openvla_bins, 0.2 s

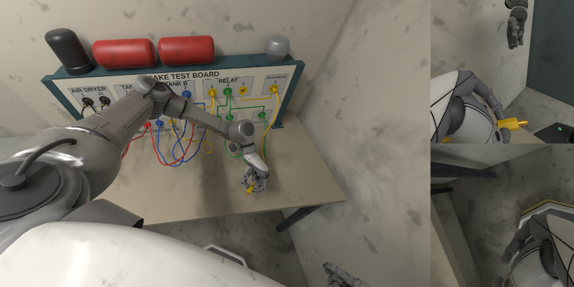R 321 354 481, -64 -42 64, 26 67 70, 9, tips 17 33 122, 18 69 124, 7 47 80, -11 44 71. L 136 178 646, -25 89 38, -88 -38 30, 0, tips 18 -40 121, 21 -64 124, 7 -48 67, -11 -47 60. Base. Head 22 52. Camera 698, 0 -62 -78

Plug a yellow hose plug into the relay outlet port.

128 128 128 128 128 128 23 128 128 128 128 128 128 128 128 128 128 128 128 129 115 112 130 141 147 0 128 128 128 128 128 128 128 128 128 128 128 128 128 128 128 128 128
